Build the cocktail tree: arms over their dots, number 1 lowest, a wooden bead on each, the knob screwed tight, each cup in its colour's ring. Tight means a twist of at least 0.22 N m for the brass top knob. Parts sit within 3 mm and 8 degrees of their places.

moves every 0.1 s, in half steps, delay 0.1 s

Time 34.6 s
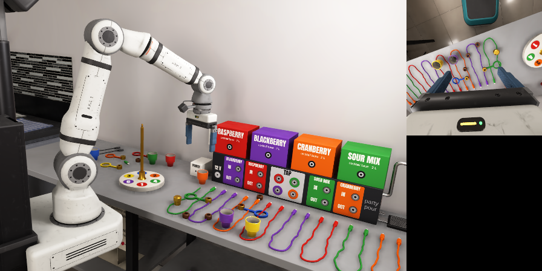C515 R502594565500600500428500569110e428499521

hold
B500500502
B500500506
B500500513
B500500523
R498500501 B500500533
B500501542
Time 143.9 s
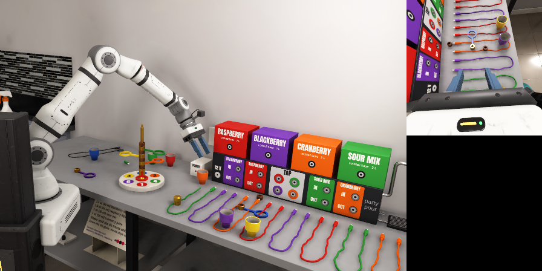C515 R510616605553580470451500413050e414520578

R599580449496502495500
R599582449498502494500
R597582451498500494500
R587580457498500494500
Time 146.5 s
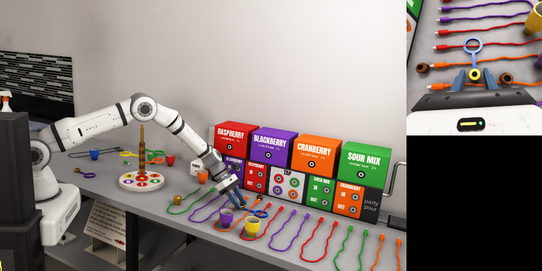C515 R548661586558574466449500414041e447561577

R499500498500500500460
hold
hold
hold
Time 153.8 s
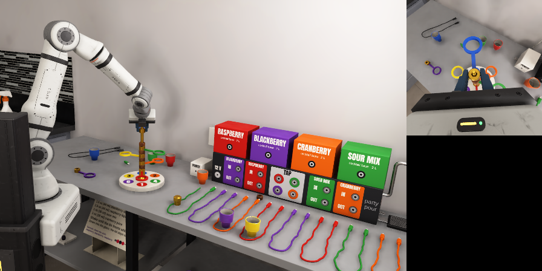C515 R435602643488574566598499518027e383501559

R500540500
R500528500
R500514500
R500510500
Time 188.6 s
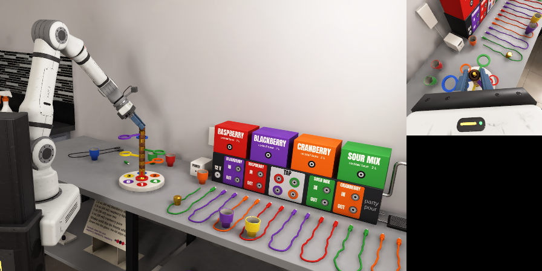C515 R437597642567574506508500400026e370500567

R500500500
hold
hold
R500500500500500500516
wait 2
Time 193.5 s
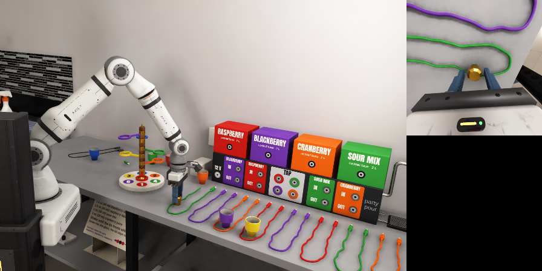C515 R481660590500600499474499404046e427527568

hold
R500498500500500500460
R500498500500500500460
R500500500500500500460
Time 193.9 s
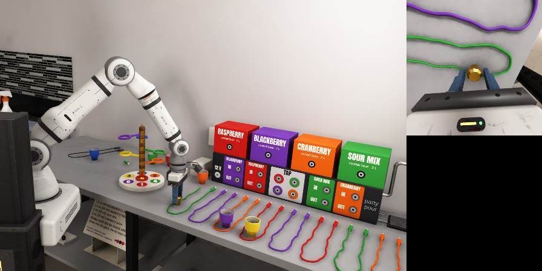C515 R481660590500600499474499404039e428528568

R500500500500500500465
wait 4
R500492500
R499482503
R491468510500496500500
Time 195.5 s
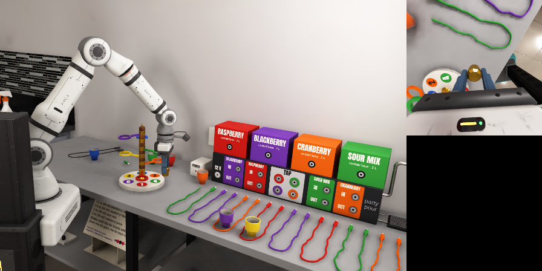C515 R465630604500600499494499400033e404510568

R437392558501472502500
R438392560500472500500
R438392560500472500500
R439394561501470502500
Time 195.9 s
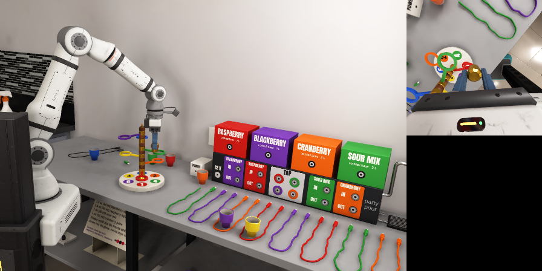C515 R452608615500600499514499401033e389503565

R439398563501470502500
R444412564501474502500
R449430560501478502500
R461458552501484502500
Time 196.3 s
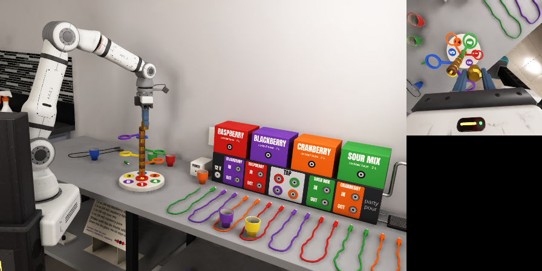C515 R440588628500600500533499406033e380501563

R472480541500488500500
R483496529
R490502520
R496504512
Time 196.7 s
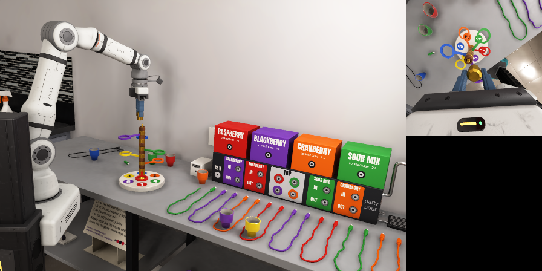C515 R433582637500600499541499409033e378501565

R498504505
R499502503
hold
hold
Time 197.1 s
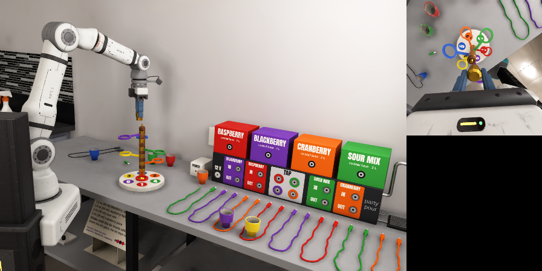C515 R433583639500600500541500409033e378501566

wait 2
R506504506
R513508513
R514514516
R511516513
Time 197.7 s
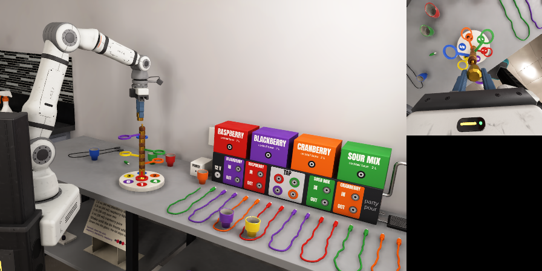C515 R434584640500600500541500409033e380502568

R506518506
R503520501
R500520500
R500518500
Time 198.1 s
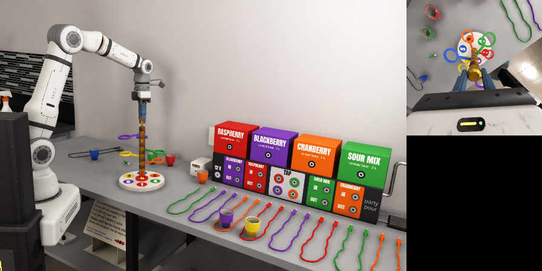C515 R435588641500600500541500409033e381503570

R500512500
R500508500
hold
hold
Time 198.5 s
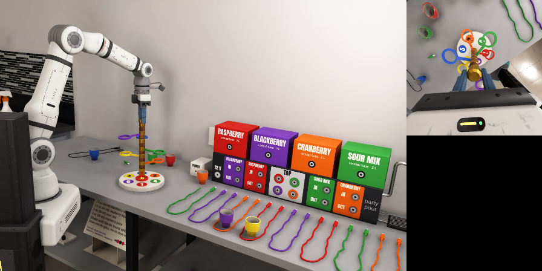C515 R435591641500600500541500409033e382503571

hold
R500502500502506499500
R500502500502538499500
R499502498503576501500
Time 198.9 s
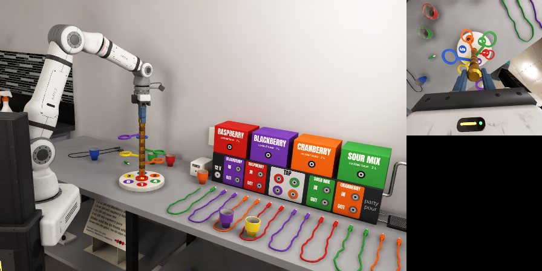C515 R435591641500600500538500408033e382503571

R497502499501598502500
R497502499501604502500
R497502499501604502500
R497502499500604500500
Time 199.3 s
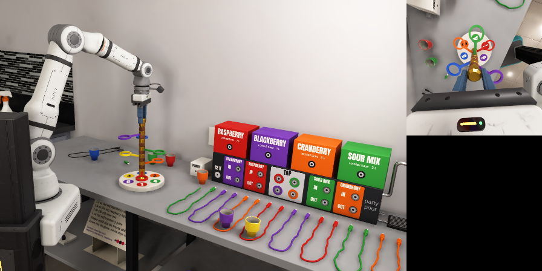C515 R435591641500600500474500404033e382503570

R497502499500604500500
R497502499501604502500
R497502499501604502500
R497502499501604502500
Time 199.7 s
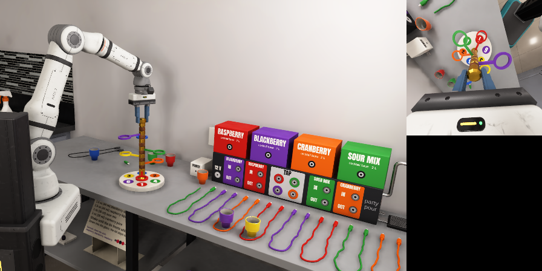C515 R435591641500600500417500444033e382503570

R497504499500604500500
R497504499500604500500
R497502499501602502500
R497502499500602500500
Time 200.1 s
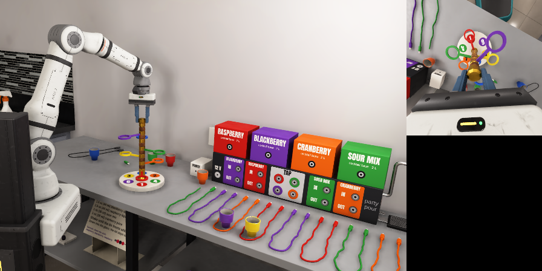C515 R435591641500600500401500512033e382503570

R496502499500604500500
R496502499501604502500
R496502499501604502500
R496502499500604500500
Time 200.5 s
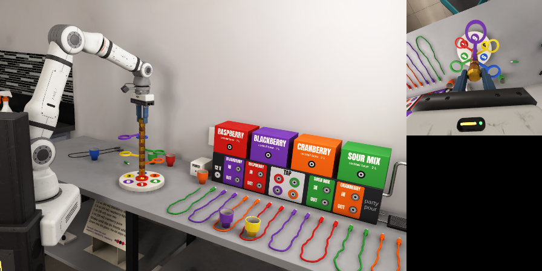C515 R435591641500600500432501574033e382503571

R496502499501604502500
R496502499503604501500
R496502499500604500500
R496502499501604502500
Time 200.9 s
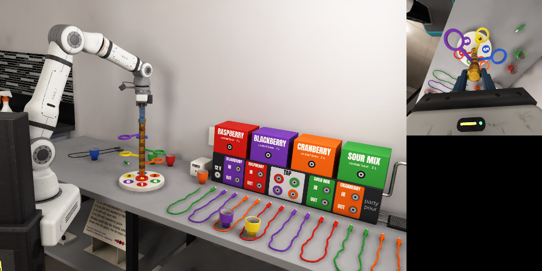C515 R435591641501600500497500600033e382503571

R496502499501604502500
R496502501501604502500
R496502501501604502500
R496502501501604502500
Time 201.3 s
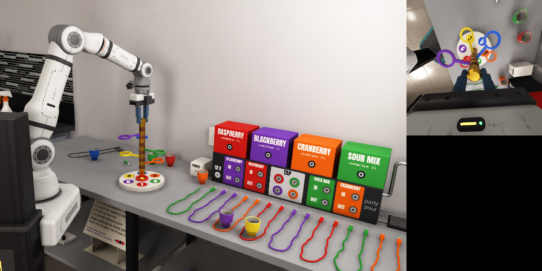C515 R435591641500600499563500577033e382503571

R498502501502604499500
R498502501502604499500
R498502501501604502500
R498502501501604502500
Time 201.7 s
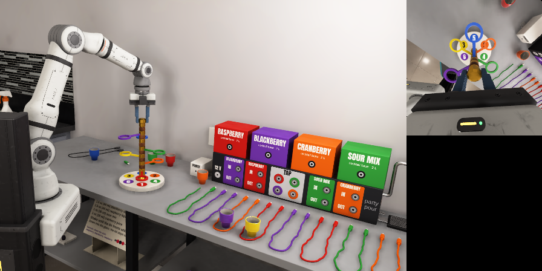C515 R435591641500600499599500517033e382503571

R498502501502592499500
R498502501500556500500
hold
R498502501500504500500
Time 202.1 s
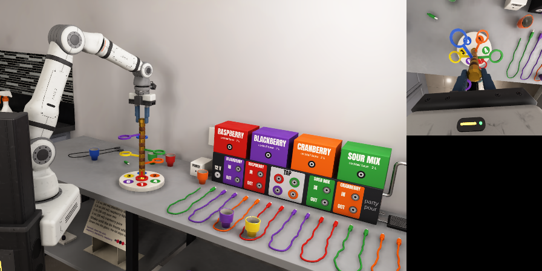C515 R435591641500600500594500467033e382503571

hold
R500500500
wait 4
R500500500500500500510
R500500500500500500508
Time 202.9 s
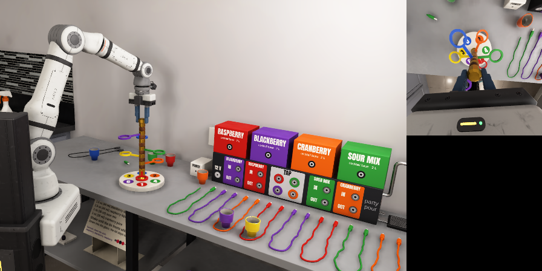C515 R435591641500600500594500466033e382503571

hold
hold
R500500500500476500500
R498500501500432500500
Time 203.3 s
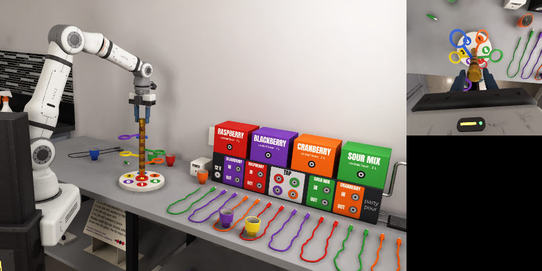C515 R435591641500600500594500467041e382503571

R498502501500398500500
R497500499500386500500
R499500498500384500500
R500500500500384500500
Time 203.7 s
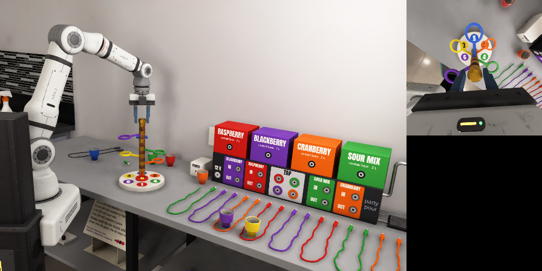C515 R435591641500600500594500534041e382503571

R500500500500384500500
R500500500500384500500
R500498500500384500500
R500500500500384500500
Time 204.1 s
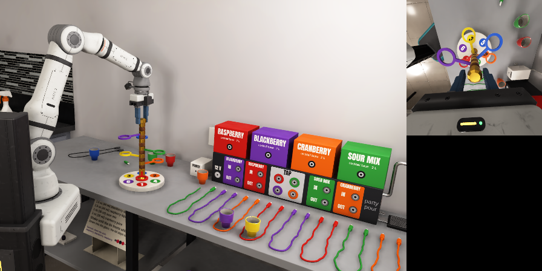C515 R435591641500600500541500591041e382503570

R500500500500384500500
R500500500500384500500
R500498500500384500500
R500500500500384500500
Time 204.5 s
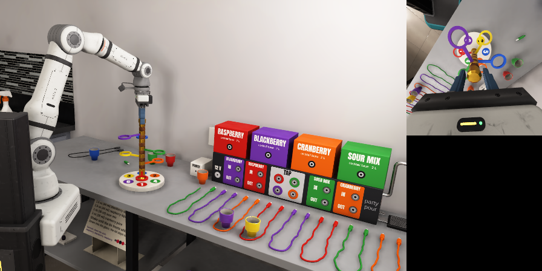C515 R435591641500600500462500593041e382503570

R500500500500384500500
R500500500500384500500
R502500499499384498500
R500500500499384498500
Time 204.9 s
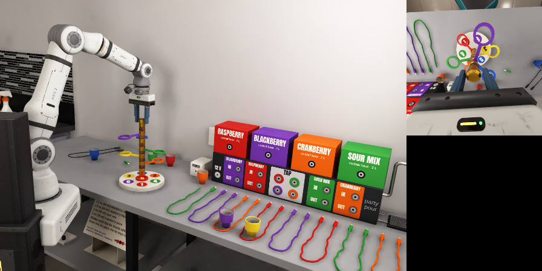C515 R435591641500600500407500537041e382503570

R500500500500382500500
R500500500500382500500
R500500500500384500500
R500500500500384500500
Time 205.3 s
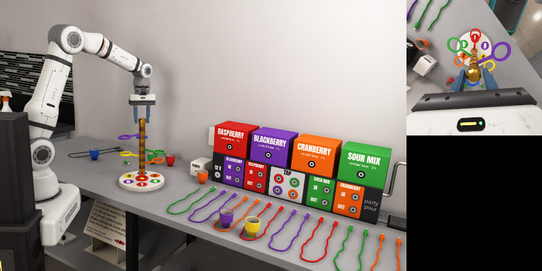C515 R435591641500600500409500458041e382503570

R500498500500384500500
R500500500500384500500
R500500500500384500500
R499500498500384500500
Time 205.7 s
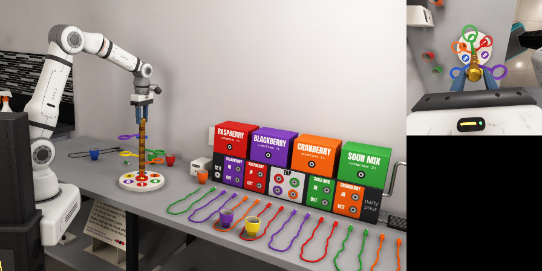C515 R435591641500600500468500405041e382503571

R500498500502384499500
R500498500502384499500
R500500500500408500500
R500500500500450500500
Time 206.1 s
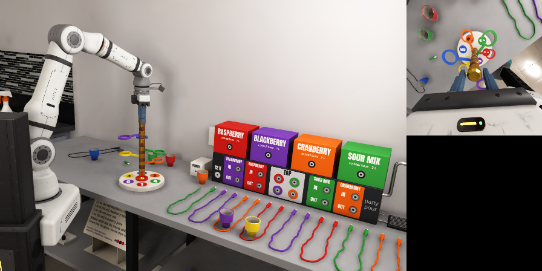C515 R435591641500600500545500411041e382503570

R500500500
hold
R499500498500502500483
hold
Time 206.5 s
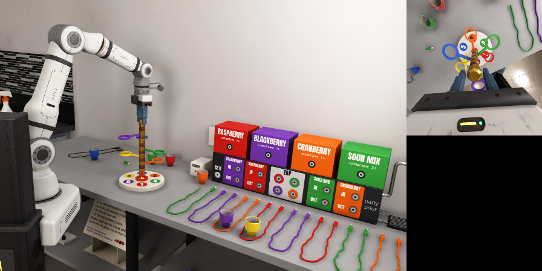C515 R435591641499600500556501417041e382503570

hold
hold
hold
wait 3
R500500500500544500500
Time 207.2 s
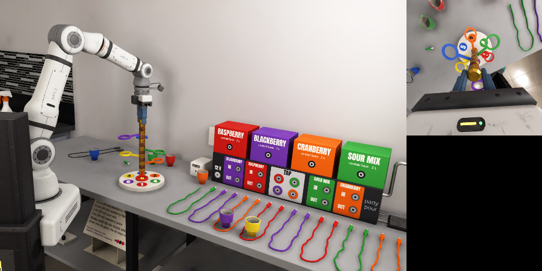C515 R435591641499600500556500417033e382503570

R500500500500590500500
R500500500500614500500
R500500500500616500500
R500500500500616500500
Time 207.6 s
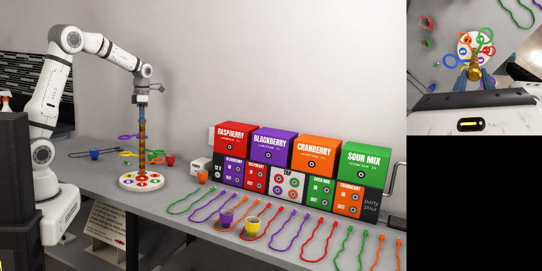C515 R435591641500600500511500401033e382503570

R500500500500616500500
R499500498500616500500
R499500498500616500500
R499500498501616502500
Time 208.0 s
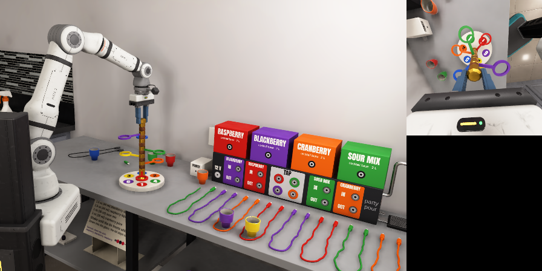C515 R435591642500600500436501423033e382503570

R499500496501616502500
R499500496501618502500
R499500496501618502500
R497500497501616502500
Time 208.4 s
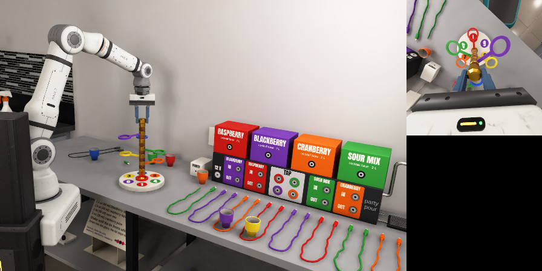C515 R435591642501600501400501494033e382503570

R496500495499616503500
R496500495499616503500
R494500496501616502500
R495500498501616502500
